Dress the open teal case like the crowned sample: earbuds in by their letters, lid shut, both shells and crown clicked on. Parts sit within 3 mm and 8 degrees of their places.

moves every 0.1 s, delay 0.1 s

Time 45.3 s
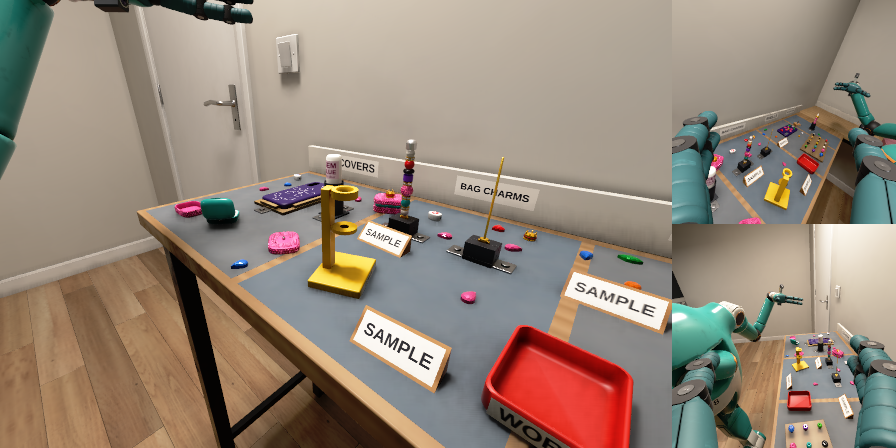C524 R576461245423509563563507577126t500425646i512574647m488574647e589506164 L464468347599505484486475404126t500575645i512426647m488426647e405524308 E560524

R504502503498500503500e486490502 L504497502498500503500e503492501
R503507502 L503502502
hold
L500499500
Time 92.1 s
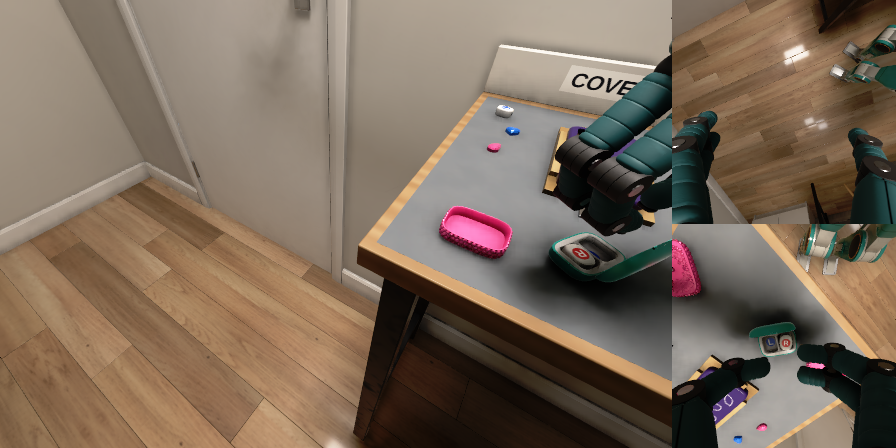C544 R549534283500600500403500475023t500479629i512520631m488519631e622470267 L401488305500600500553500415126t500575645i512426647m488426647e373455241 E494545

R500508500
R500506500
R500504500
R500502500
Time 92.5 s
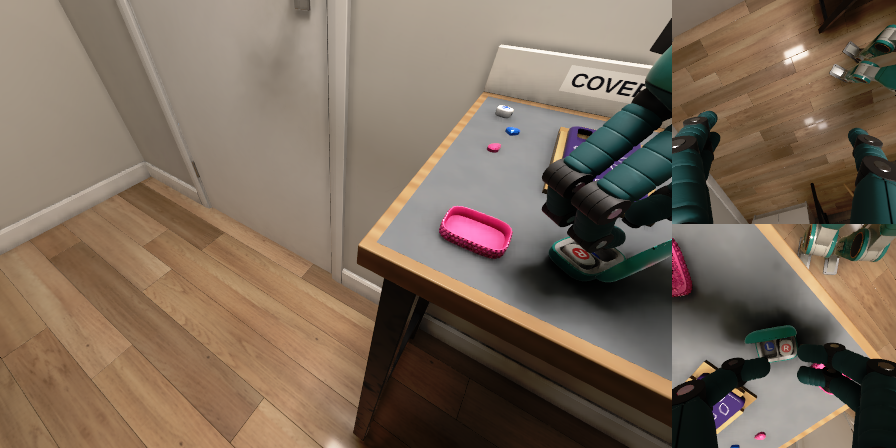C544 R549538283500600500403500475023t500479629i512520631m488519631e622472267 L401488305500600500553500415126t500575645i512426647m488426647e373455241 E494545

hold
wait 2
R500501500t500501500i500499499m500499499
R499503500t500503499i500497499m500497499
R498505500t500501500i500499500m500499500
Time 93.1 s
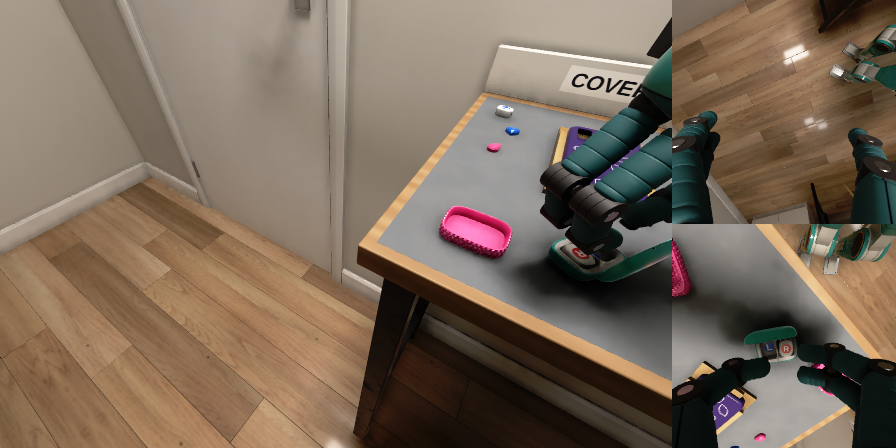C544 R549538283500600500403500475023t500479629i512520631m488519631e622473267 L401488305500600500553500415126t500575645i512426647m488426647e373455241 E494545

R499505500500501499500t500502499i500498499m500498499
R499505500t500500501i500500501m500501500
R499506500
R500506500m500501501
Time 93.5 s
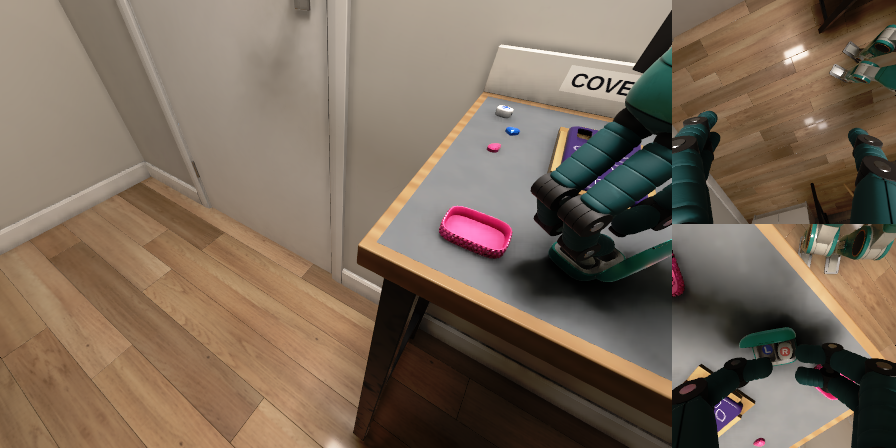C544 R549540283500600500403500476019t500481629i512518630m488517630e621474267 L401488305500600500553500415126t500575645i512426647m488426647e373455241 E494545

R500505500
R500505500i500500499
R500506500
R500506500
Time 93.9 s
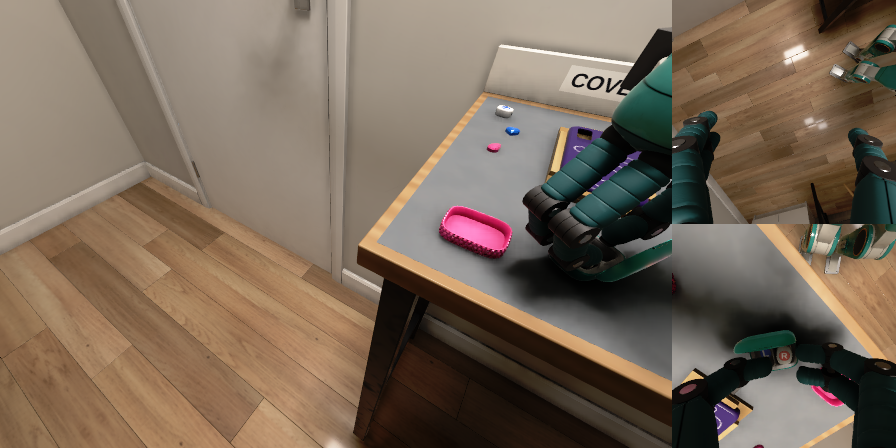C544 R549542283500600500403500475020t500481630i512518631m488519631e620476267 L401488305500600500553500415126t500575645i512426647m488426647e373455241 E494545

R500505500
R500505500
R500504500
R500503500
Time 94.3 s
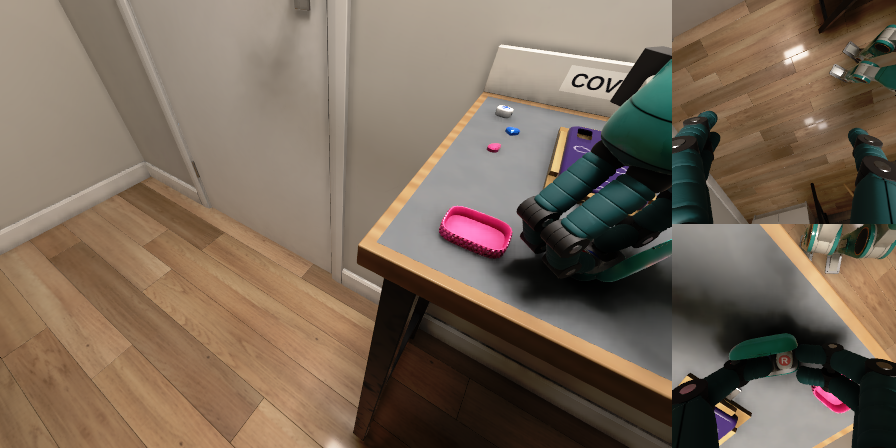C544 R549545283500600500403500475020t500481630i512518630m488519631e620477267 L401488305500600500553500415126t500575645i512426647m488426647e373455241 E494545

hold
hold
hold
Rt500505500i500495501m500495500
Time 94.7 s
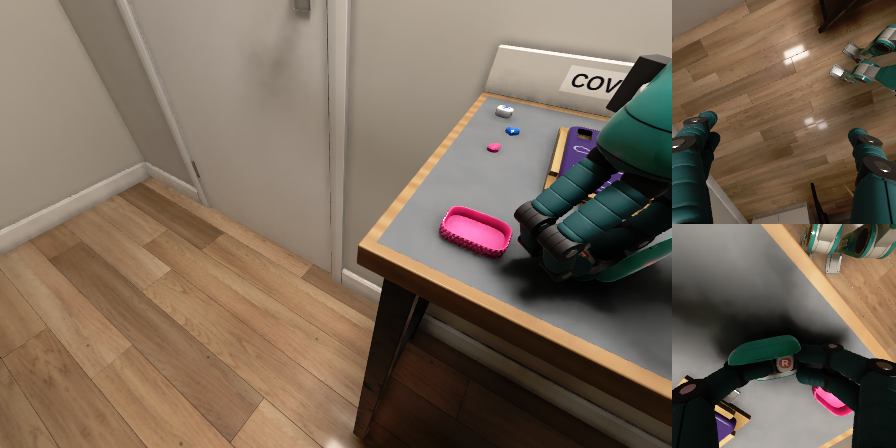C544 R549545283500600500403500475020t500481630i512518630m488518631e620478267 L401488305500600500553500415126t500575645i512426647m488426647e373455241 E494545

hold
Rt500505500i500495500m500495500
R500501500t500498499i500495500m500495500
Rt500500499i500499500m500499500
